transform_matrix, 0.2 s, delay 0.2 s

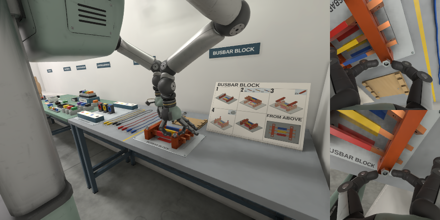R 383 -85 67, 6 -8 -100, 52 -85 10, 27, tips 0 -24 129, 23 102 129, 0 21 131, -23 101 131. L 519 95 69, -5 -8 -100, 50 86 -9, 26, tips 0 23 129, 23 -102 129, 0 -21 130, -23 -102 129. Base. Camera -135 -450 387, 75 60 -29, 61 -79 -7
right matrix: 0.854 0.517 0.058 0.383 0.520 -0.850 -0.080 -0.085 0.007 0.099 -0.995 0.067; gripper: 0.027; thumb: 0.000 -0.024 0.129; index: 0.023 0.102 0.129; middle: 0.000 0.021 0.131; ring: -0.023 0.101 0.131
left matrix: -0.863 0.503 -0.049 0.519 0.505 0.859 -0.079 0.095 0.002 -0.093 -0.996 0.069; gripper: 0.026; thumb: 0.000 0.023 0.129; index: 0.023 -0.102 0.129; middle: 0.000 -0.021 0.130; ring: -0.023 -0.102 0.129
base: 0.000 0.000 0.000

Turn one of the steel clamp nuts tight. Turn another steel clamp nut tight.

right matrix: 0.854 0.517 0.058 0.383 0.520 -0.851 -0.080 -0.085 0.008 0.099 -0.995 0.067; gripper: 0.016; thumb: 0.000 -0.018 0.129; index: 0.023 0.102 0.130; middle: 0.000 0.016 0.131; ring: -0.023 0.103 0.128
left matrix: -0.863 0.503 -0.048 0.519 0.506 0.859 -0.080 0.094 0.001 -0.093 -0.996 0.070; gripper: 0.016; thumb: 0.000 0.017 0.129; index: 0.023 -0.103 0.130; middle: 0.000 -0.016 0.130; ring: -0.023 -0.103 0.130
